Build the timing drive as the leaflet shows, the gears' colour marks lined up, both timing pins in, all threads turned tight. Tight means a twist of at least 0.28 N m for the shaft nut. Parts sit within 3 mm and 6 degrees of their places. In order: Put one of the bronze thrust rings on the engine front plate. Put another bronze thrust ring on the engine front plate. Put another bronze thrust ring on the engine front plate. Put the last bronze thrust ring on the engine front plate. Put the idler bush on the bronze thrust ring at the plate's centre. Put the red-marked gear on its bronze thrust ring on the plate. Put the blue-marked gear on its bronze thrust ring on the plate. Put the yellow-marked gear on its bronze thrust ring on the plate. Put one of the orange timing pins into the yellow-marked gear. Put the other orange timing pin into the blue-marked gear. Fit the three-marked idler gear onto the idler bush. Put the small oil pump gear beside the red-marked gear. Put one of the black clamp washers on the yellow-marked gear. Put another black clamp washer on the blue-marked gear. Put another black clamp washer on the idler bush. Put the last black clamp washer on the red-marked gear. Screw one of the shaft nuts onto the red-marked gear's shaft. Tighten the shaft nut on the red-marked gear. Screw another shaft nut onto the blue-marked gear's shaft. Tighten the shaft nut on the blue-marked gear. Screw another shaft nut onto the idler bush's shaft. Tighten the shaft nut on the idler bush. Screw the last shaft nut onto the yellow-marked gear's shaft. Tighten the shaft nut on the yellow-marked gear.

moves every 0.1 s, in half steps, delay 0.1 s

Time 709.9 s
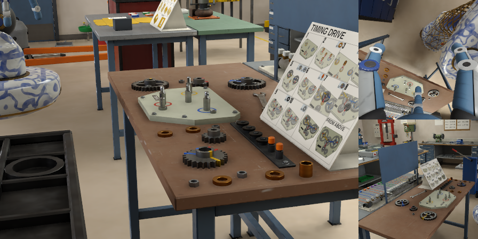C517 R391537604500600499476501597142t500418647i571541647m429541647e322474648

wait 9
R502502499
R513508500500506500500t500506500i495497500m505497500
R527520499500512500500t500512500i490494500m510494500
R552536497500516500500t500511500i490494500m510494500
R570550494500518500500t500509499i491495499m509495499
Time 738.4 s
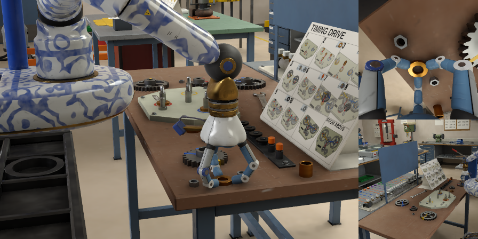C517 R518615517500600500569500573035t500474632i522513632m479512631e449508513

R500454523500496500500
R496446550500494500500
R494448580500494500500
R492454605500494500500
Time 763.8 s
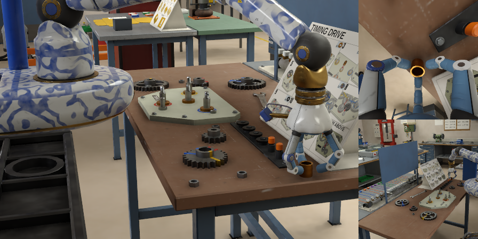C517 R562614523500600500579500561033t500476633i521512633m479513633e506514569

R500502500t500503500i495497500m505497500
Rt500503500i495497500m505497500
Rt500498500i500500499m505497500
Rt500500499i497498498m502499498
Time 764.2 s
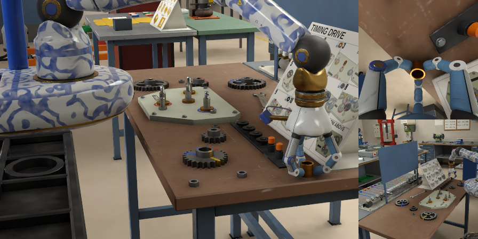C517 R562615524500600500579500561025t500478633i517510634m483510634e506514569

Rt500504498i494496496m505497496
Rt500506497i492496496m505497496
Ri493496496
R500496500
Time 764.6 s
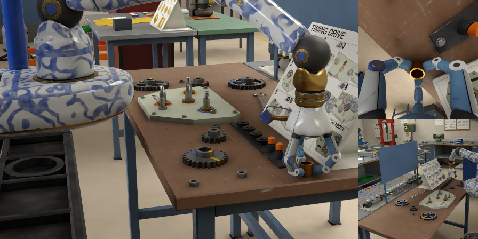C517 R562615524500600500579500561023t500478632i516510632m485509632e506514569

R500484500
R496468501i495495497
R484448508e495456523
R471430514
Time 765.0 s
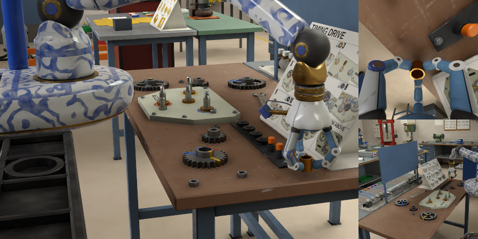C517 R561610524500600500579500561023t500478632i516510633m485509632e505512570

R459424523
R453428523t500505497i493495495m506496496
R457440522t500506496i492494494m507495495
R466452518
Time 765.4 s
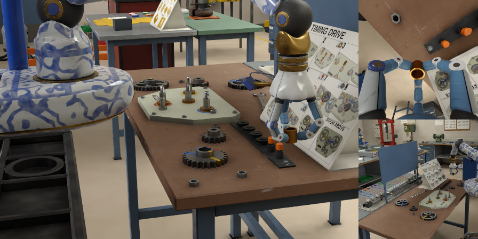C517 R553596528501600500579499561023t500478632i516509632m485509632e501496577

R477466512
R486478507i492494495
R492490503
hold
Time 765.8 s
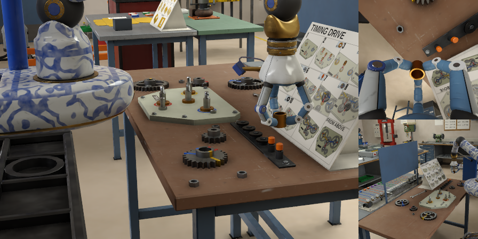C517 R548589530501600500579500561023t500478632i516509632m485509632e497487580

hold
hold
B500502500
B501507500
B501514500
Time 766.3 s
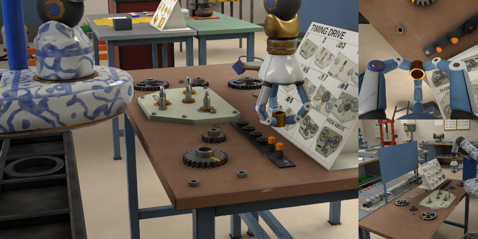C517 R548589530500600500579500561023t500478632i516509632m485509632e497487581

B502522500
B503529500
R501498502 B504536500
B504542500
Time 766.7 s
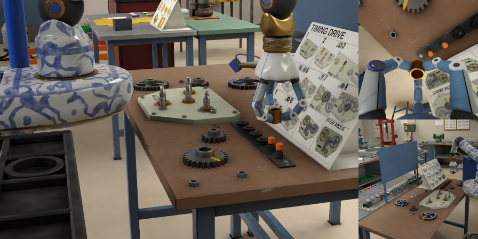C517 R547589539500600500579500561023t500478632i516509632m485509632e496487589

B504549500
Ri493493495 B505553500
B506557500
B506561500
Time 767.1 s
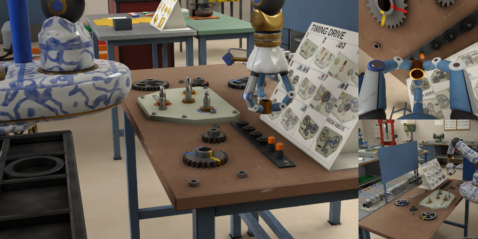C517 R545589558500600500579500561023t500478632i516509632m485509632e494487609

B506563500
B506564500
B506564500
B506564500
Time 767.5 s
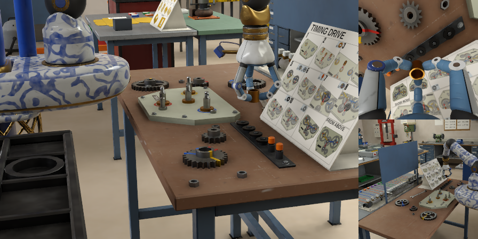C517 R542589585500600500579500561023t500478632i516508632m485508632e491487635

B506563500
B505559500
B505555500
B505551500
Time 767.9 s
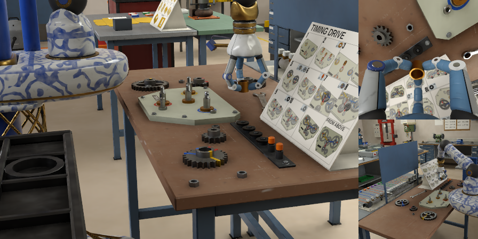C517 R538589611500600500579500561023t500478632i516508632m485508632e487487661

B505547500
B504540500
B503533500
B502526500
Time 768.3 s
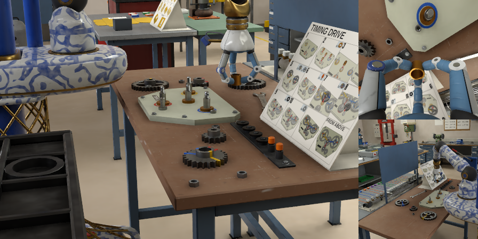C517 R536589630500600500579500561023t500478632i516508632m485508632e485487680

B502519500
B501511500
hold
Rt500507496m506495496
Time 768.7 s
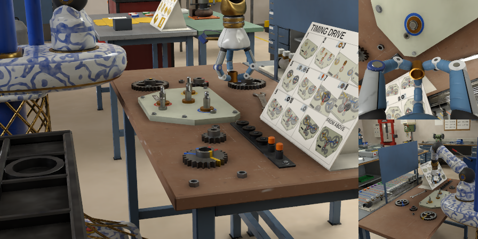C517 R535589639500600500579500561023t500478632i516508632m485508632e484487689

hold
hold
hold
hold
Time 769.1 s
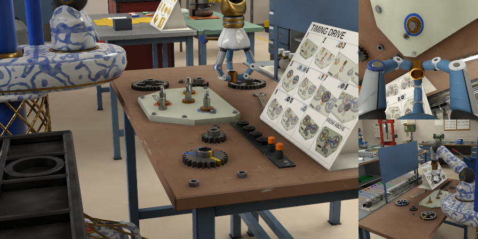C517 R535589639500600500579500561023t500478632i516508632m485508632e484487689

R489500510
R474500524
R455498541
R439498555
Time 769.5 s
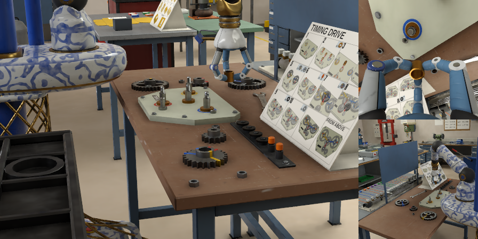C517 R531589642501600500579500561023t500478632i516508632m485508632e483485690

R423498572
R415500579
R418506575e458454542
R430514565
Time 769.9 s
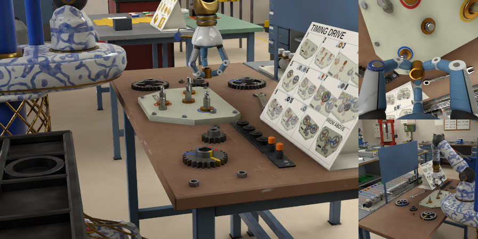C517 R515589657501600500579499561023t500478632i516508632m485508632e474473699

R444520552
R456522539
R473518525
R484512516t500507497i493493495m505495497
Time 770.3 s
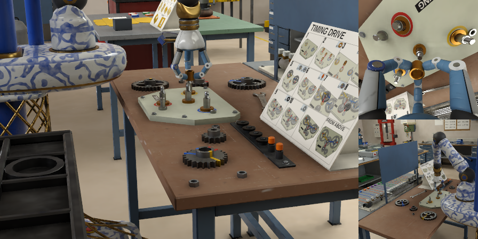C517 R504594667501600500579500561023t500478632i516508632m485508632e468468704

hold
R497500503
hold
hold
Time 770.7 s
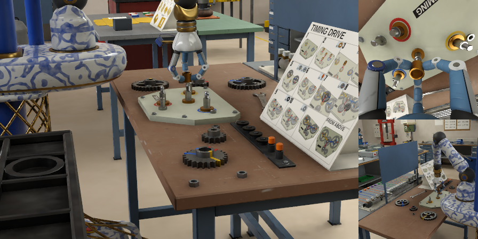C517 R503595668500600500579500561023t500478632i516508632m485508632e468467704

hold
R502504499
R504510499
R503518501
R501522502
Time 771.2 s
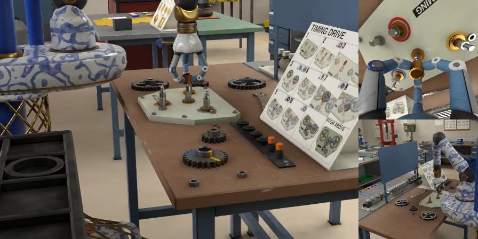C517 R503596668500600500579500561023t500478632i516508632m485508632e469468704

R500528500
R501532497
R500534500
R500532500
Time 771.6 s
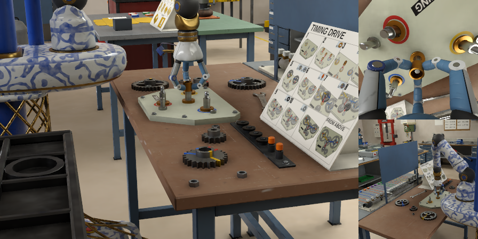C517 R503603668500600500579500561023t500478632i516508632m485508632e472471702

R498526501
R500520500
R498516501
R500510500
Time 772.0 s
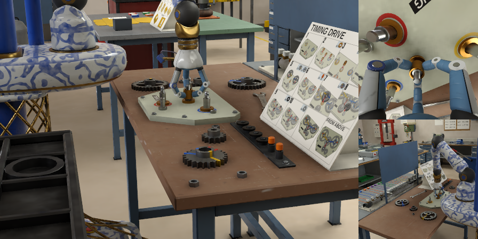C517 R503608668500600500579500562023t500478632i516508632m484508632e475475700

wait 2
Rt500505497i495495497m504497498
Rt500502499i498498499m501499499
R500498500t500499500i501500500m499500500
R500494500t500499500i501501500m499501500e499500509
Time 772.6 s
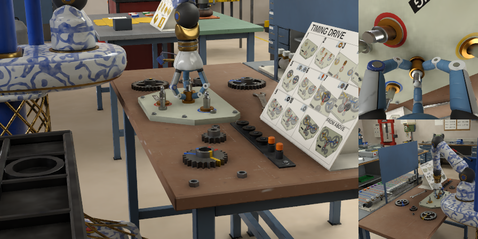C517 R503609668500600500579500561024t500477632i517508632m484508632e476476699

R500482500t500498500i502501500m498501500
R500464500t500501500i500500499m500500499
R498438501t500498500i502501500m498501500
R501422510t500492500i508505500m491505500
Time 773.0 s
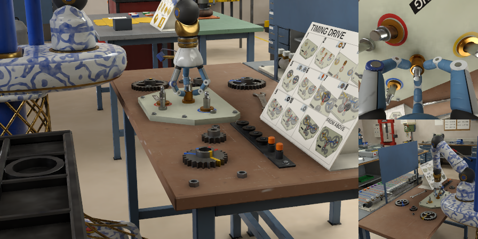C517 R503605668500600500579500562027t500475632i518510632m483509632e474473701

R509440554t500490502i510506501m489507501
R516468600501500502500t500494501i508505501m491506501
R519490627i504503501e477496580
R521498632
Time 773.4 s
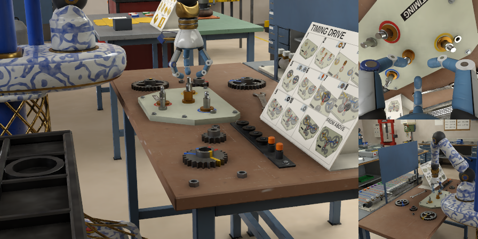C517 R505593679500600500579500561047t500467634i527515633m473515633e465466710

R521502632
R521506631
R520514629
R519522625e492530568
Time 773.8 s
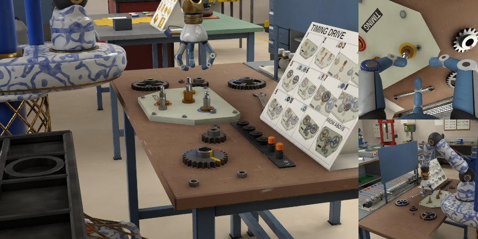C517 R509593706500600500579500561050t500467634i528516633m471516633e461468726

R518528610
R514530595
R511530573
R509528554
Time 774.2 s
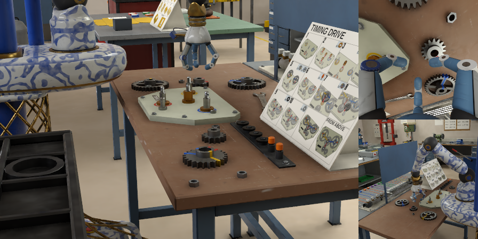C517 R512599730499600500579501561050t500467634i528516633m471516633e460474740

R507522538
R504514522
R501506510
hold
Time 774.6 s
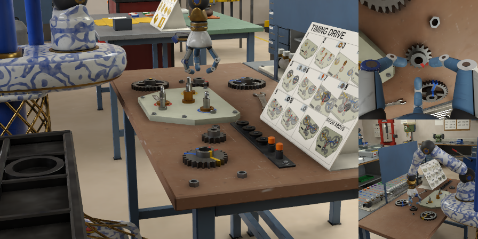C517 R514604739500600500579500561050t500467634i528516633m471516633e462479744

hold
hold
hold
R497512499
R498526501
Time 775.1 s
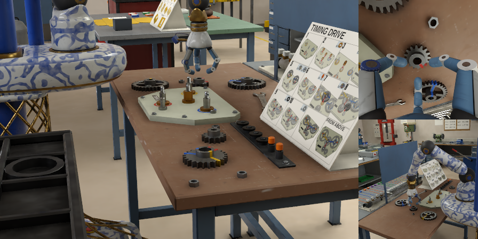C517 R514604739500600500579500561050t500467634i528516633m471516633e462479744

R498534501
R499532498t500504499i498499499m503499499
R498524501t500506499i496498499m505498499
R500516500
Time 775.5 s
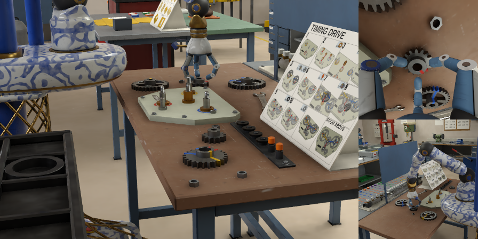C517 R513610739500600500579500561049t500468633i528516633m472516633e465482745

R500508500t500502500i495497500m504497500
Rt500496501i495498500m504497500
Ri496498500m504497500
Ri498499500m504498500
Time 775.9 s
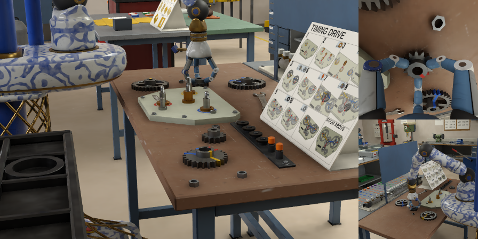C517 R513612739500600500579500561039t500470633i523513633m477513633e466484745

Rt500504498i498499498m502499498
Rt500510495i491495494m508496494
Rt500514493i485491489m514492489
Rt500513494i484491489m515491489
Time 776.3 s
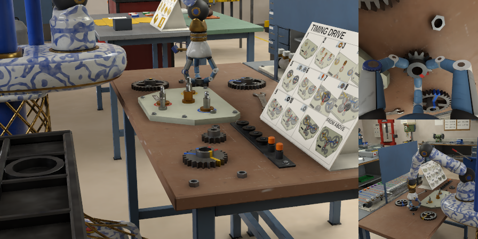C517 R513612739500600500579500561036t500471632i521512632m479512632e466484745

hold
Rt500511495m515492490
R500496500
hold
R500496500
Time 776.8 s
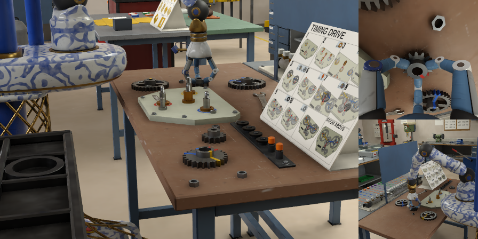C517 R513613739500600500579500561034t500473632i520512631m479512631e466484745

hold
R500496500
hold
R499488498e491496505
R499474496
R491460480
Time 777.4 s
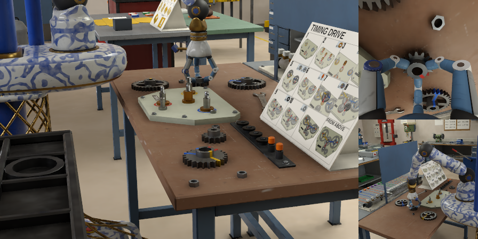C517 R513611739500600500579500561034t500473632i520512631m479512631e465483745

R478448450500502500500
R468442420
R460440399
R454440389
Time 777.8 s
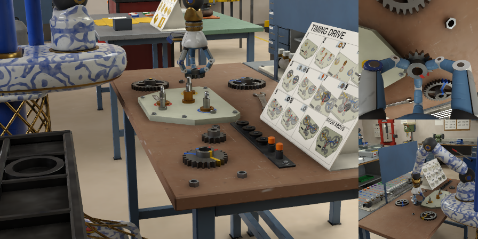C517 R509601727501600501579499561034t500473632i520512631m479512631e461474739

R452442383499502503500e470446439
R452452381
R450466378498502501500
R449478374498502501500
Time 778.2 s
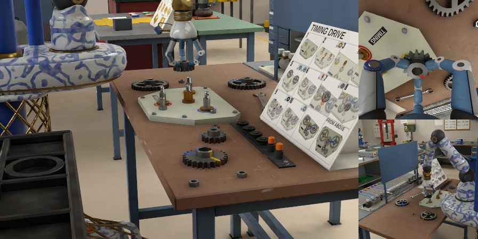C517 R499590703500600501580499560034t500473632i520512631m479512631e455463725

R449484374
R452488383499502503500
R456494394499504503500e508498451
R465506413e515506459
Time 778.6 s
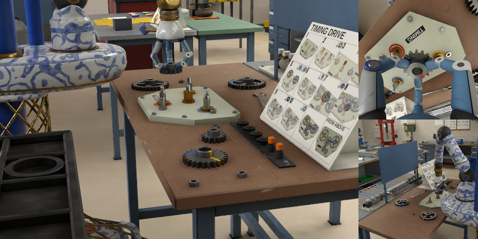C517 R489587678500600501581499559034t500473632i520512631m479512631e453458710

R472518433498502501500e523512462
R481522454
R487516469
R492508484
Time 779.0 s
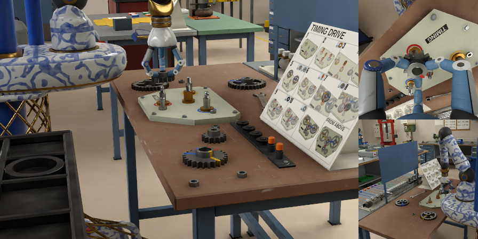C517 R484591665500600501582500558034t500473632i520512631m479512631e457459701

hold
hold
Rt500511494i485492490m515493491
hold
hold
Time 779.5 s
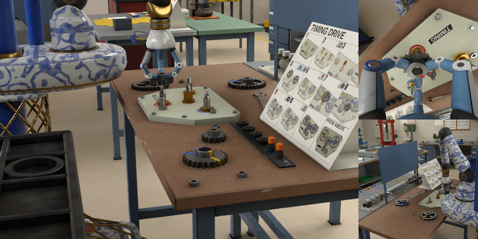C517 R483592664500600500582500558034t500473632i520512631m479512631e458460699

hold
hold
R500500500
hold
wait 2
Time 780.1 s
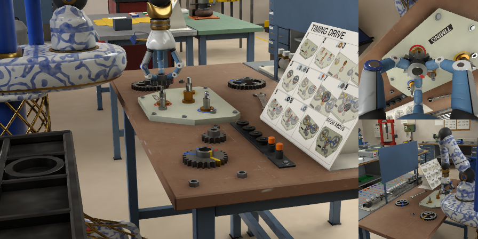C517 R483592664500600500582500558034t500473632i520513631m479512631e459460699

R501502497
R503508497
R501516497
R500522500
R500528500
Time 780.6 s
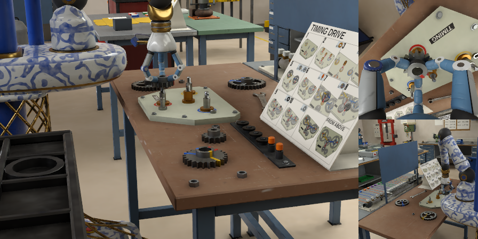C517 R484594664500600500582500558034t500473632i520513631m479512631e461461698

R500530500
R499532498
R500530500
R500526500
